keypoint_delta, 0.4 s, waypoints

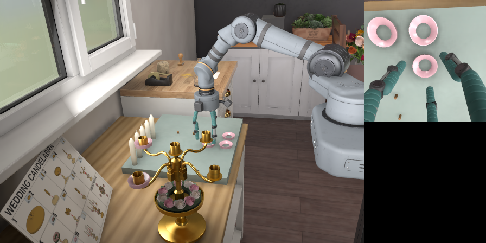R 67 676 1252, 0 100 -1, 42 -1 -91, 78. Camera 746, -3 43 90, 100 7 0

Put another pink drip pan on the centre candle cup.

R500518500504500491495501511
